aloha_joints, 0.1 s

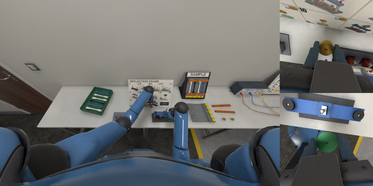R joints 6 -9 126 3 -111 -24, 385 -240 169, 11 4 -99, 32 -95 0, 51. L joints -32 32 60 0 -92 32, 540 -70 106, 0 0 -100, 1 -100 0, 34. Torso joints 830. Base. Head 0 54. Camera 104 -3 897, 59 0 -81, 0 -100 0
[-0.553, 0.553, 1.055, 0.002, -1.608, 0.566, 0.36, 0.110, -0.148, 2.191, 0.051, -1.940, -0.417, 0.54, 0.830, 0.000, 0.000, 0.000, 0.001, 0.942]

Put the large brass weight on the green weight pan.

[-0.550, 0.552, 1.057, 0.004, -1.608, 0.562, 0.00, 0.103, -0.147, 2.191, 0.049, -1.941, -0.412, 0.43, 0.830, 0.000, -0.015, 0.000, 0.001, 0.942]
